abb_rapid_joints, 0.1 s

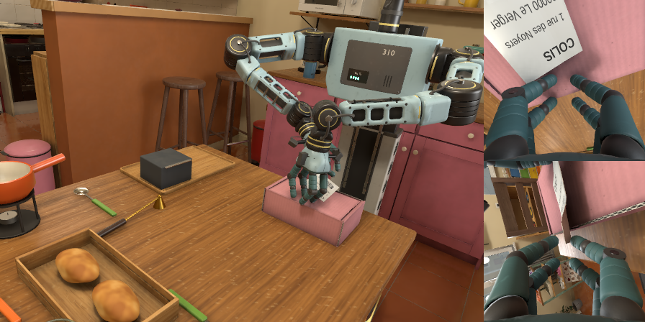R joints 84 47 -131 132 -22 -31 -87, 352 -1 111, 42 74 -53, -26 -46 -85, 15, tips 19 -15 131, 19 16 131, -19 15 131, -19 -14 131. L joints 79 10 -96 71 79 -74 -55, 520 -7 91, 9 -5 -100, 47 88 0, 16, tips 19 15 130, 19 -17 131, -19 -18 131, -19 19 131. Torso joints 691. Base. Camera 1305 266 521, -79 -47 -39, -55 83 10
T_ROB_R: MoveAbsJ [83.7,47.1,-131.3,132.4,-22.2,-31.4,-87.0], vmax, fine, tool0;
T_ROB_R: g_MoveTo 14.6;
T_ROB_R: Set_thumb [18.6,-15.0,130.8];
T_ROB_R: Set_index [18.6,15.8,130.6];
T_ROB_R: Set_middle [-18.6,14.8,130.7];
T_ROB_R: Set_ring [-18.6,-14.4,131.1];
T_ROB_L: MoveAbsJ [78.7,10.1,-96.0,71.3,78.7,-74.2,-54.8], vmax, fine, tool0;
T_ROB_L: g_MoveTo 16.5;
T_ROB_L: Set_thumb [18.9,15.2,130.4];
T_ROB_L: Set_index [18.6,-17.5,131.0];
T_ROB_L: Set_middle [-18.6,-18.1,131.1];
T_ROB_L: Set_ring [-18.6,18.6,131.0];
Set_torso [691.3];
Set_base [0.0,0.0,0.0];

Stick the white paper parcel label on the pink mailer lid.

T_ROB_R: MoveAbsJ [83.8,47.0,-131.3,132.3,-22.0,-31.2,-86.9], vmax, fine, tool0;
T_ROB_R: g_MoveTo 13.4;
T_ROB_R: Set_thumb [18.5,-15.1,130.8];
T_ROB_R: Set_index [18.6,14.2,130.4];
T_ROB_R: Set_middle [-18.6,14.5,130.8];
T_ROB_R: Set_ring [-18.6,-14.0,130.4];
T_ROB_L: MoveAbsJ [78.3,10.3,-96.4,71.1,78.1,-73.2,-54.9], vmax, fine, tool0;
T_ROB_L: g_MoveTo 25.4;
T_ROB_L: Set_thumb [18.4,23.8,132.4];
T_ROB_L: Set_index [18.6,-19.2,131.8];
T_ROB_L: Set_middle [-18.6,-18.1,131.0];
T_ROB_L: Set_ring [-18.6,18.2,130.9];
Set_base [0.2,0.0,0.0];
